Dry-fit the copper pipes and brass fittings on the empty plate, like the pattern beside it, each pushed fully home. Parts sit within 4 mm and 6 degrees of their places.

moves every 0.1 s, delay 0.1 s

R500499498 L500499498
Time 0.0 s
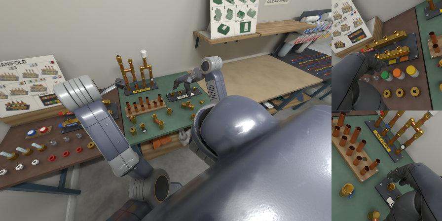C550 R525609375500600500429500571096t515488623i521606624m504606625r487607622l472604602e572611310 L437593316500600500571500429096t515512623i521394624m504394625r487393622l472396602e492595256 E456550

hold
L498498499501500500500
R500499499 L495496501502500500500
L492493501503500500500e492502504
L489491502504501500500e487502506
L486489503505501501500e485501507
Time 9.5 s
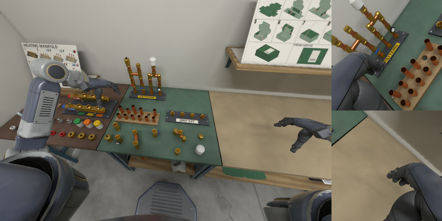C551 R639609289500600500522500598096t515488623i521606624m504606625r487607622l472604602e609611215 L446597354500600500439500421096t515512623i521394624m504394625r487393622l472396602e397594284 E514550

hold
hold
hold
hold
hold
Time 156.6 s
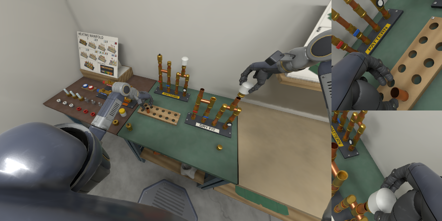C551 R590576346500600501484499599036t515521624i524572625m506572625r490543556l478542551e619570261 L470640372500600500431500427031t515476624i524430625m506430625r490460566l478461560e419615288 E522551

Rt502518496i498491498
L500500499
R499501499 L500502499
R500503499 L500504499
R500504499 L500505499
R500503499500500501500t502519495 L499505498
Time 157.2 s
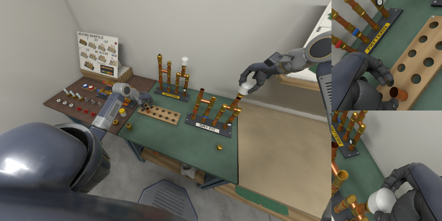C551 R590577346500600501484499599036t515521624i523572625m506572625r490543556l478542551e619571261 L470641372500600500432500427031t515476624i524430625m506430625r490460566l478461560e420616288 E522551

R500503499 L499505498
R500503499 L500505499
R500504499 L500505499
R500504499 L500504499
R500504498 L500504499
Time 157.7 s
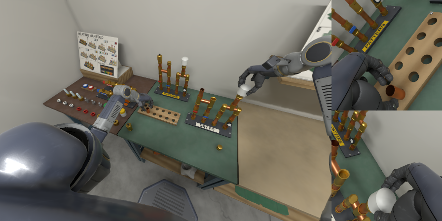C551 R590580346499600500484499599036t516521624i523572625m506572625r490543556l478542551e619573261 L469645372500600500432500427031t515476624i524430625m506430625r490460566l478461560e421617287 E522551

R500504498 L500505499
R500505499 L500505499
R499505499 L500505499
R499504499 L500503499
R500504499 L500501498
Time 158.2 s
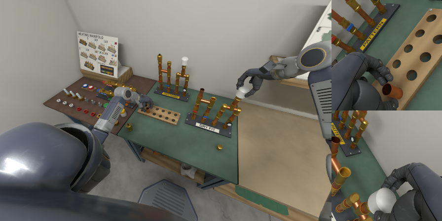C551 R590583346499600500484499599036t516521624i523572625m506572625r490543556l478542551e619575260 L469647372500600500431500427031t515476624i524430625m506430625r490460566l478461560e421618286 E522551

R500505498e501501498
R500505498 L500499499
hold
hold
R500501499t501517496i499491498 Lt500499500i500501500m500501500
Rt500508499i500496499m500496499 Lt500490500i500509500m500510500
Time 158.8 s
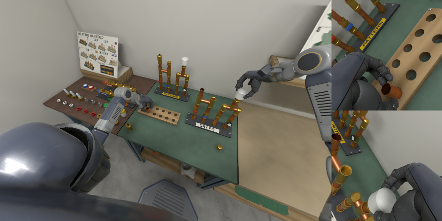C551 R590585346499600501484499599036t515521624i523572625m506572625r490543556l478542551e619576259 L469647372500600500432500427031t515476624i524430625m506430625r490460566l478461560e422618286 E522551

Rt500499500i500501500m500501500 Lt501497500i499501500m500501500
Rt500498500i500502500m500502500 Lt501500500i499500500m500501500
Rt500498500i500503500m500503500 Lt500497500i500505500m500505500
Rt500497500i500504500m500504500 Lt500496500i500504500m500505500
Rt500494500i500506500m500506500r500498502l500499501 Li500505500m500505500
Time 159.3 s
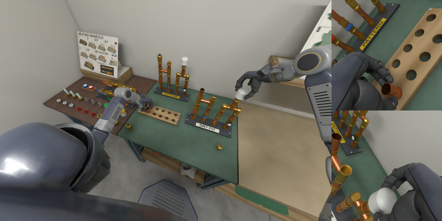C551 R590585346499600500484499599042t515518624i524575625m506575625r490543556l478542551e619576259 L469648372500600500432500427020t515471624i524436625m506436625r490460566l478461560e421618286 E522551

Rt500495500r500498506l501498505 Lt500499500
Rr500500505l500499504 Lt500491498i499504499m500505498r500499498l501500499
Rr500499504l500499503 Lt501484494i499508497m500508496r500500497l501500497
Ri500501500r500500502l501498503 Lt502480493i499509497m500509496
R499495499r500500502l501498503 L500496499r500500497
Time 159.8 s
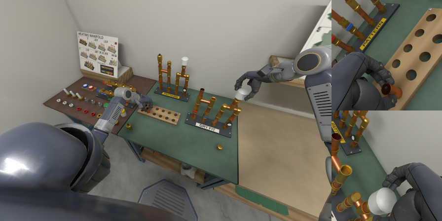C551 R590585346499600500484499599052t515513624i523580625m506580625r490541562l478540555e619576259 L469647372500600500432500427014t515468624i524439625m506439625r490460564l479461558e421618286 E522551

R499489499r500500502 L500491499t501485496i499507498r500500497l501500498
R500482498r500500502l500500502 L501483499t501488496i499506498m499508497l501500498
R500475498r500500502 L503474498r500500497l500500498
R499473495r500500502 L510463497t501487496l500500498e493485518
R497476490500499500500l500501501 L520455495500501500500m500507497r500499497l500500498e494481525
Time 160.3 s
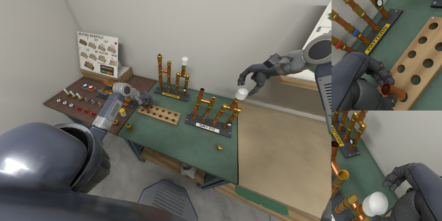C551 R590575345499600501484499599053t515513624i524581625m506580625r490541565l479538559e619570261 L472636371500600500432500427014t515468624i524439625m506439625r490460560l479461554e419614290 E522551

R496484483500498500500 L530451493e500479532
R495493477500498500500 L539450492500502500500r500499498l500499498e506476536
R493503472500497500500 L546452490e512473539
R492513467500496500500 L548454490500502500500
R491525464500496500500e507524475 L548454490500502500500r500499499l500499499
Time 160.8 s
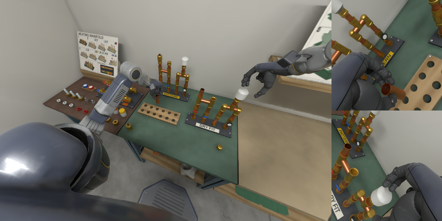C551 R586573332500600501479499598053t515513624i524581625m506580625r490541566l479539560e622573255 L493609368500600500429500429014t515468624i524439625m506439625r490459557l478460552e423600310 E522551

R490534464499497500500 L549454489500502500500
R491541465499497500500 L549455489500502500500
R491547467500496500500 L549456490500502499500r499499499l500499499e536462530
R492550471500496500500 L550459490500502499500t501484495i498507498m500508497
R493550477 L552464489500502500500t501487496i499506498m500507497r500499499
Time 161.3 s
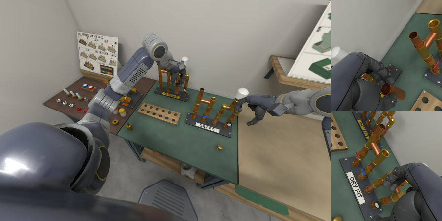C551 R582598314500600501473499596053t515513624i524581625m506580625r490541566l479539560e621594236 L521585363500600500426500432014t515468624i524439625m506439625r490458556l478458551e442580329 E522551

R495550484499498500500e483536469 L554474488500503500500
R497550490e481531472 L554484489r500499500
R498550495e477530475 L553495490501502499500
R499549498e474528477 L552504490501502499500t501485496m499508497
R499548499e474524479 L545513490500502499500t502483495i498507498m499509496
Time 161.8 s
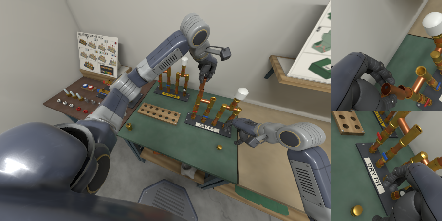C551 R580626309500600500471500596053t515513624i524581625m506580625r490541566l479539560e608613221 L552578357500600500424500436014t515468624i524440625m507439625r490457556l478458551e466569333 E522551

R499548499e474521481 L536520492t502481494i498508498m499510496
R499542500e478517485 L525520495501501500500
R499534500e483512489 L514514497t502482494i498509497
R499523499 L506507498500501499500t502483494m500509496
R499514499 L501503499t501489497i499506498m500507497
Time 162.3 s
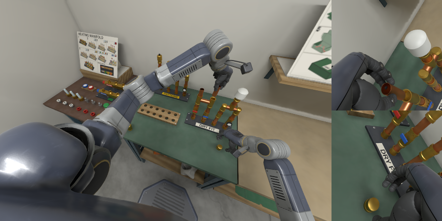C551 R580647309500600500471500596053t515513624i524581625m506580625r490541566l479539560e597621213 L565586355500600500422500437013t515468624i524439625m506439625r490457556l478458551e475571331 E522551

R499507499 Li499505498
L498499499
Lm500506498
hold
hold
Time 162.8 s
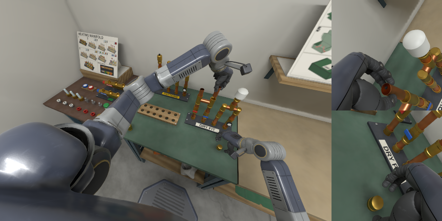C551 R580649309500600500471500596053t515513624i524581625m506580625r490541566l479539560e596622212 L565587355500600500422500437014t515468624i524439625m506439625r490457556l478458551e475571331 E522551

hold
hold
L498499499
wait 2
Rt500502500i500498500m501499500
R499501499t500505500i500495500m501496500 L498501499
R499503499t500505500 L498503499501500500500
R499504500t500505500i500496500m500496500 L499504499
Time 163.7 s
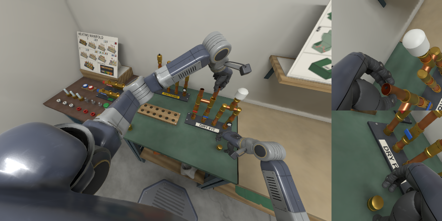C551 R580650309500600500471500596046t515516624i524577625m507577625r490541566l479539560e596622212 L565587355500600501422501437014t515468624i524439625m506439626r490457556l478458551e475572331 E522551

R498504500t500504500m500499500 L499504499
R498505499t500499500i500500501 L499504499501500500500
R499505499t500502500i500499500m500499500 L499503499
R499504499t499500500m500500501 L499503499
R499504499t500504500i500498500m500499500 L499505499
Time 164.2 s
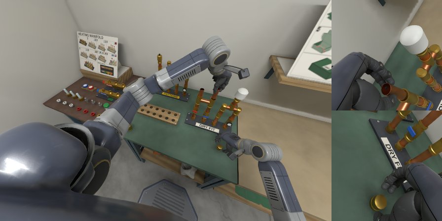C551 R580652309500600500471500596042t515519624i523575625m507576625r490541566l479539560e595622211 L565590355500600502422501437014t515468624i524439625m506439626r490457556l478458551e474573331 E522551

R499504499t499500500i501500500 L499505499
R499504499t500499500 L499505499
R499505499i500501500 L498505499
R499505500t500499500 L498505499
L499505499
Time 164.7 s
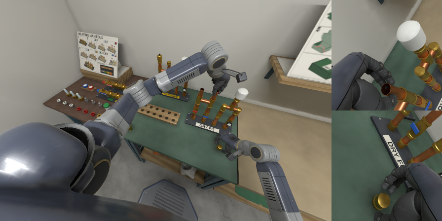C551 R580655310500600500471500596041t515519624i524575625m507575625r490541566l479539560e593623210 L565593355500600502422501437014t515468624i524439625m506439626r490457556l478458551e474576330 E522551

R499500499 L499505499
L499505499
L499504499
L499503499
hold
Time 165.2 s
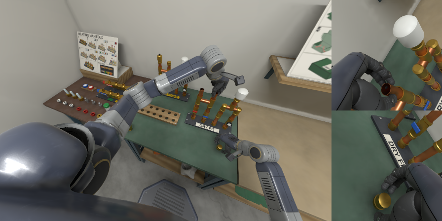C551 R580656309500600500471500596041t515519624i524575625m507575625r490541566l479539560e593623210 L565596355500600502422501437014t515468624i524439625m506439626r490457556l478458551e473578330 E522551

Lt500487496m500508497
Lt501485495i499506498m499509496
Lt501483495i499507498
Lt501483494m499510495
Rt500506500i500494500m500495500 Lt501489497i499505499m500506498
Rt500512500i500488500m500489500 Lt500498500i500501500m501501500
Rm500489500 Lt500501500i500499500m501499500
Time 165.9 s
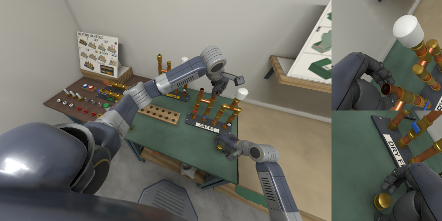C551 R580656310500600500471500596036t515521624i524572626m507573625r490541566l479539560e593623211 L565596355500600502422501437014t515468624i524439625m506439625r490457556l478458551e473578330 E522551

Rt500504499i500498499m500498499 Lt500502500i500497500m500497500
Rt501510497i499496498m499497498r500500498l500500498 Lt500503500i500496500m500496500
Rt502518494i499493497m499495497r500500497l501500497 Lt500505500i500494500m500493500r500500501l500500501
Rt502518495i499490498m499492498 Lt500513500i500487500m500487500r500503503l501502504
Rr500500497l501501497 Lt500511500r500503504l500501503
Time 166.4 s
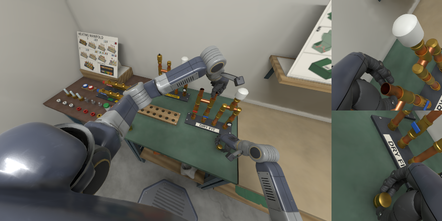C551 R580656309500600500471500596022t515530623i524567625m506567624r490541564l479539557e593623210 L565596355500600502422501437025t515473624i524434625m506433625r490457556l478458551e473578330 E522551

Ri498490498m500492498r500500497 Lr500501505l500501504
Ri498490497l500500498 Lr500500503
Rr499500497l500500498 Lr500500502l501502504
Lr500500502
R499498499r500501497l500501498 L499498499r500500502l501501503
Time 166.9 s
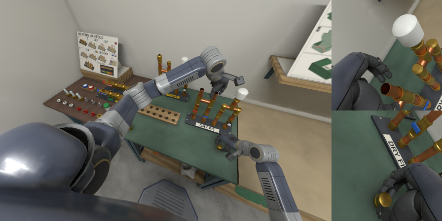C551 R580656309500600500471500596021t515529624i524566625m506566625r490540560l479540554e593623210 L565596355500600502422501437044t515483624i524423625m506423626r490459562l478461557e473578330 E522551

R499494499 L499493499r500500502e500493502
R499488500 L499486499r500500502
R499478500t501517495r499501498l500501498 L497481500r500500502l500500501
R500469499 L494480499r500500502
R499460499 L486484498
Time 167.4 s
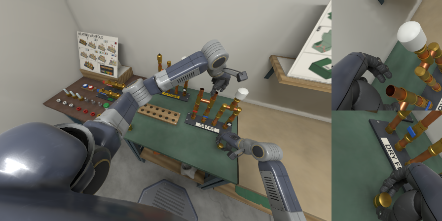C551 R580648310500600500471500596021t515529624i524566625m506566625r490542557l478541552e597621213 L564590355500600502422501437045t515483624i524423625m506423626r490460565l478461559e473573331 E522551

R499453499e526482516 L477490496500501500500
R499449499e529478519 L465495495
R498448499e528476522 L455499495500501500500
R498448500e528473524 L447500494500502500500
R499449501e526470526 L442500493499502500500
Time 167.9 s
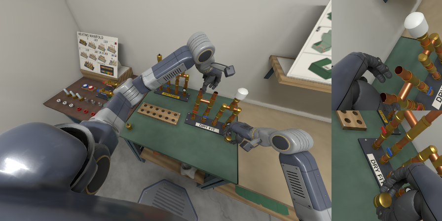C551 R580622309500600500471500596021t515529624i524566625m506566625r490542556l478542551e612609224 L547586353501600502421502439045t515483624i524423625m506423626r490460566l478461560e457578331 E522551

R497449506500501500500e523467531 L440499493499502501500
R494450514e520463538 L440500492499502501500
R492452524500502500500e515459545 L440503493
R489457535500503500500e507459549 L440508493499502500500
R485465546500504500500e498462551 L440516493
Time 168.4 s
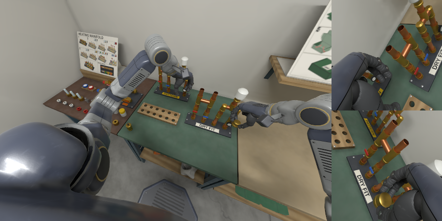C551 R577594318500600500473500596021t515529624i524566625m506566625r490542556l478542551e621588246 L514587349501600501419501441045t515483624i524423625m506423626r490460566l478461560e431588323 E522551

R483475552500505500500e489466551 L441525493500502501500
R482485554501505500500e483473546 L444533493500502501500
R484493551501505500500 L447537493499502501500
R488498543501504500500t500516495r500501500 L449539493
R491501533501503500500 L451541493
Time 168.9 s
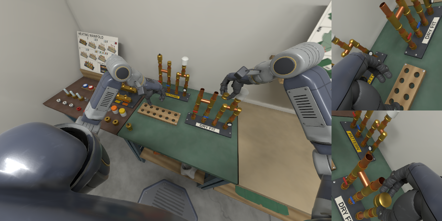C551 R568584346499600499482501598021t515529624i524566625m506566625r490542556l478542551e612574269 L483604344500600501417501444045t515483624i524423625m506423626r490460566l478461560e416608295 E522551

R495501521501502499500 L452542493500502501500e497529444
R498501511 L451541493e502523449
L451540493500502501500e508520455
R501501500 L453539493e511515463
L459535494499501501500
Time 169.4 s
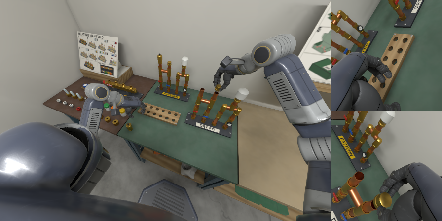C551 R565584355500600500484500599021t514529624i524566625m506566625r490543556l478542551e609572274 L459625341501600501416501446045t515483624i524423625m506423626r490460566l478461560e418620271 E522551

L468528496
L478518497500501501500
L487510498
hold
L500500499
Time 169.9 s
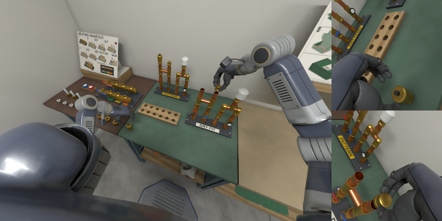C551 R565584355500600500484500599021t514529624i524566625m506566625r490543556l478542551e609572274 L443639339500600500415500447045t515483624i524423625m506423626r490460566l478461560e422624261 E522551

hold
hold
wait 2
L501499498
hold
L501499499
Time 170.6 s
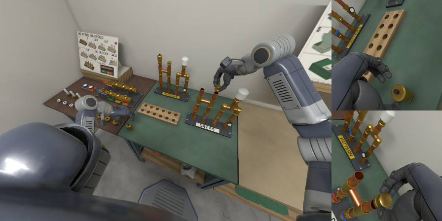C551 R565584355500600500484500599021t514529624i524566625m506566625r490543556l478542551e609572274 L443639339500600500415500447045t515483624i524423625m506423626r490460566l478461560e422624261 E522551

L501499499
hold
Rt502516495i498490497m501492496
R500500498 L500501499
R500501498 L500504499
R501502498501500501500 L500505499e509505501
R501502498 L501505499e512506502
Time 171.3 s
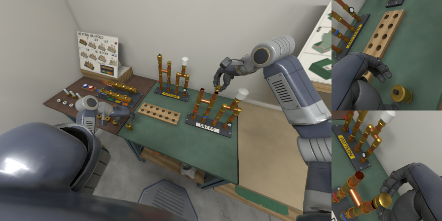C551 R565585355500600500484500599021t514529624i523566625m507566624r490543556l478542551e609573273 L443640339500600500415500447045t515483624i524423625m506423626r490460566l478461560e424625261 E522551

R501502498 L501504499e510505501
R500502499 L500504498e508504501
R500502499501500501500 L500505498e508504501
R500502498 L500505499e508503501
R500501498 L500505499
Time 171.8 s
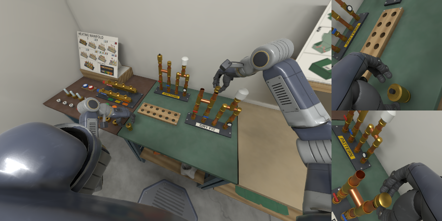C551 R565586355498600501484498599022t514529624i523566625m507566624r490543556l478542551e609575272 L443643339500600500415500447045t515483624i524423625m506423626r490460566l478461560e429628262 E522551

R500502498501500500500 L500505499
R500503498 L500505499
R500504498 L500505499e506503501
R500505499 L500505499e509504502
R500505499t502517495m499493498 L501504499e508503501
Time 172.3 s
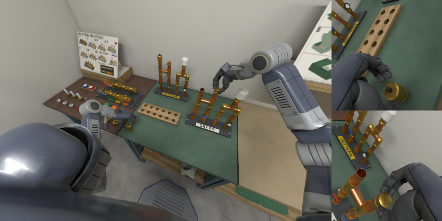C551 R565588355498600502484498599022t514529624i523566625m507566624r490543556l478542551e609576272 L443647339500600500415500447045t515483624i524423625m506423626r490460566l478461560e433629262 E522551

R500505499 L500504499e505502500
R500505499 L500505499
R500505498 L500503499
R500505498
R500505499
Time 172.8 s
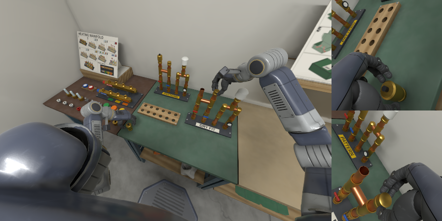C551 R565592355498600502484498599021t515529624i523566625m506566624r490543556l478542551e609579271 L443649339500600500415500447045t515483624i524423625m506423626r490460566l478461560e435630261 E522551

R500504499
R500503499
hold
hold
Rt501511497i499493498m500495498 L500500499t500494500i500506500m500506500
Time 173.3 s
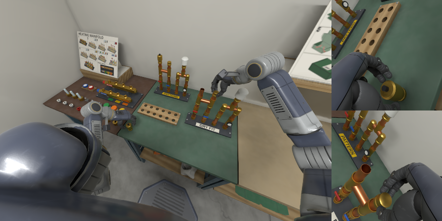C551 R565593355498600502484497599021t514529624i523566625m506566624r490543556l478542551e609579271 L443649339500600500415500447045t515483624i524423625m506423626r490460566l478461560e435630262 E522551

Rt500503500i500498500m500499500 Lt500491500i500509500m500509500
Rt500499500i500501500m500501500 Lt500494499i499503500m500503499r500500499l501500499
Rt500498500i500503500m500503500 Lt500497500i500503500m500504500r500501500l501500500
Rt500497500i500504500m500504500 Lt500497500i500505500m500505500
Rt500494500i500506500m500506500r500500501l500500501 Li500505500m500504500r500500501
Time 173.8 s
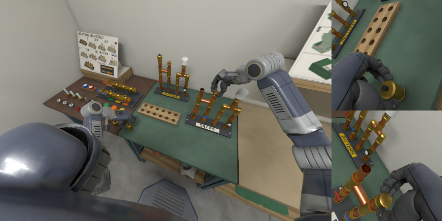C551 R565594355498600502484498599027t514526624i524568625m506569624r490543556l478542551e609580271 L443649339500600500415500447030t515476624i524431625m506431626r490460566l479461559e435630261 E522551

Rt501494500r500500503l500499504 Lt500501500i500501500m500501500
Rr500499503l500499503 Lt501492498i499502499m500503498r500499499l500500499
Rr500498507l501498505 Lt501484496i499506498m500506497r500500497l500500497
Ri500501500r500499504l501499503 Lt502479494i499509497m500509496
R501498498r500500504l500500503 L501498499t501481495r500500497
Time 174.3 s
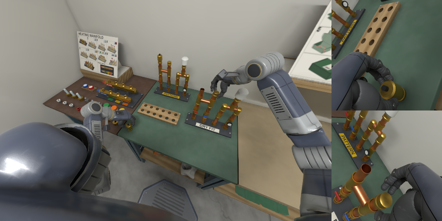C551 R565594355498600502484498599037t515521624i524573625m506573625r490541562l478539556e609580271 L443649339500600500415500447027t515474624i524432625m506432625r490460564l479461557e435630261 E522551

R501493498r500500502l500500502 L501494499i499510498m500509497r500500497l501499497
R501487498r500500502 L503487499r500500497
R501480498l501500501 L510478501r500500497
R504474496m501501501r500500502l501500501e503482503 L519468503500501499500r500500497l500500498
R510468491 L529459505
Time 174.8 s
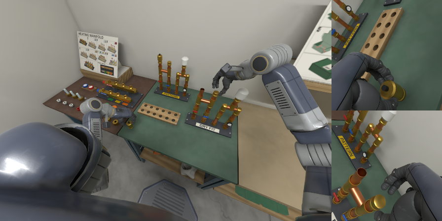C551 R566587355498600502484497599038t515521624i524574625m506573625r490541565l478540558e609577272 L446642340500600500415500447026t515474624i524433625m506433625r490460560l479460554e433629263 E522551

R518465485r500499501 L539455506500501500500r500499497l500500498
R527469480l500500501 L546454507500502500500
R533476475499500500500 L549455508500502500500
R539484470 L550456508501502500500r499499499l500499499e489473551
R543492467 L550456508
